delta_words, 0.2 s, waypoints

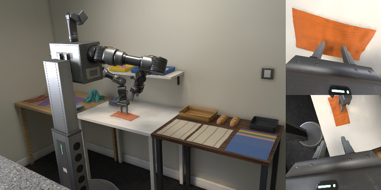R -96 585 1923, -28 85 44, 64 -17 74, 50. L -213 806 2190, 2 100 0, -81 1 58, 53. Base. Camera 1645, -2 29 96, 100 6 0

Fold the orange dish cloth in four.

R right 0 L right 3 down 15 tipleft 1 B500500500
